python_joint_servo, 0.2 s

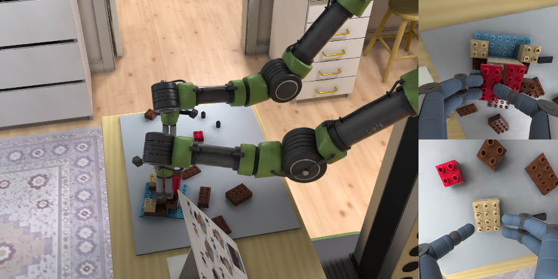R joints -5 29 70 -40 -109 -81, 621 -240 51, 0 0 -100, 24 97 0, 39, tips 0 -29 129, 12 28 131, -12 28 131. L joints -14 41 56 40 -95 94, 665 2 89, 0 0 -100, -24 -97 0, 15, tips 0 16 129, 12 -16 130, -12 -16 131. Torso joints 692. Base. Camera 733 989 1200, -14 -72 -68, -98 19 0
right.servo_j([-0.089, 0.501, 1.218, -0.694, -1.895, -1.412])
right.gripper.move(0.039)
right.move_thumb(0.000, -0.029, 0.129)
right.move_index(0.012, 0.028, 0.131)
right.move_middle(-0.012, 0.028, 0.131)
left.servo_j([-0.246, 0.708, 0.975, 0.700, -1.653, 1.647])
left.gripper.move(0.015)
left.move_thumb(0.000, 0.016, 0.129)
left.move_index(0.012, -0.016, 0.130)
left.move_middle(-0.012, -0.016, 0.131)
torso.move(0.692)
base.move(0.000, 0.000, 0.000)

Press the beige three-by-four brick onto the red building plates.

right.servo_j([-0.089, 0.501, 1.197, -0.689, -1.880, -1.398])
right.move_middle(-0.012, 0.027, 0.131)
left.servo_j([-0.252, 0.704, 0.981, 0.704, -1.646, 1.649])
left.gripper.move(0.000)
left.move_thumb(0.000, 0.005, 0.122)
left.move_index(0.012, -0.007, 0.126)
left.move_middle(-0.012, -0.006, 0.125)
